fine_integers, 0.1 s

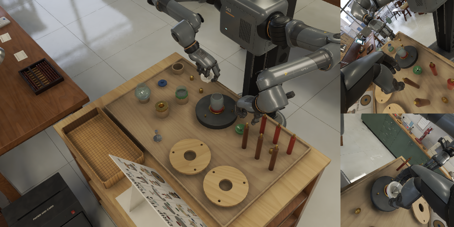R 418 126 191, 0 1 -100, -32 95 1, 49, tips 17 13 123, 26 78 125, 6 79 124, -14 42 56. L 460 412 202, 0 0 -100, 1 100 0, 35, tips 17 -21 123, 26 -72 125, 6 -73 124, -13 -40 67. Base. Camera 1092 943 1173, -33 -57 -75, -81 58 -9
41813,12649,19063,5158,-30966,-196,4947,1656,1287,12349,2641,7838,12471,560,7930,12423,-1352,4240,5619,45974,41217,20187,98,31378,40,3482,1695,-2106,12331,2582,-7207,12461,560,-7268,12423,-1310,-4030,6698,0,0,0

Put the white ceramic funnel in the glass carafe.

42171,17140,18316,4413,-31140,-277,3455,1851,3176,12058,2549,6814,12348,560,7009,12220,-1334,4206,5689,45990,41226,20178,98,31381,19,3531,1702,-2071,12336,2574,-7229,12464,560,-7289,12429,-1318,-4029,6651,11,0,0
